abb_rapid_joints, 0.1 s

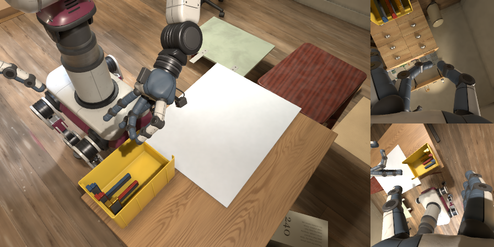R joints 162 87 55 135 103 91 -14, 402 -344 1090, 31 10 -94, -41 -88 -23, 126, tips 0 -75 145, 23 74 147, 0 74 147, -23 74 147. L joints 128 -6 34 87 93 -28 93, 595 -196 1002, 21 -88 -43, 89 -1 46, 8, tips 0 19 143, 23 -100 131, 0 -7 142, -23 -100 131. Torso joints 186. Camera 881 -363 1485, -38 43 -82, 76 66 0
T_ROB_R: MoveAbsJ [162.4,86.7,54.8,135.2,103.5,91.5,-14.2], vmax, fine, tool0;
T_ROB_R: g_MoveTo 126.1;
T_ROB_R: Set_thumb [0.0,-75.3,145.1];
T_ROB_R: Set_index [23.0,73.6,146.7];
T_ROB_R: Set_middle [0.0,73.6,146.7];
T_ROB_R: Set_ring [-23.0,73.6,146.7];
T_ROB_L: MoveAbsJ [127.7,-6.1,33.7,87.5,93.4,-27.9,93.3], vmax, fine, tool0;
T_ROB_L: g_MoveTo 8.3;
T_ROB_L: Set_thumb [0.0,19.4,143.3];
T_ROB_L: Set_index [23.0,-99.9,131.2];
T_ROB_L: Set_middle [0.0,-6.6,142.4];
T_ROB_L: Set_ring [-23.0,-99.9,131.2];
Set_torso [186.4];

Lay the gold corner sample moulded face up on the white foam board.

T_ROB_R: MoveAbsJ [162.1,86.6,54.6,135.1,103.3,91.2,-14.3], vmax, fine, tool0;
T_ROB_L: MoveAbsJ [128.9,-10.9,31.8,83.8,85.0,-28.2,113.1], vmax, fine, tool0;
T_ROB_L: g_MoveTo 12.8;
T_ROB_L: Set_thumb [0.0,19.4,144.3];
T_ROB_L: Set_index [23.0,-102.9,129.2];
T_ROB_L: Set_middle [0.0,-17.6,146.4];
T_ROB_L: Set_ring [-23.0,-102.9,129.2];
Set_torso [187.2];
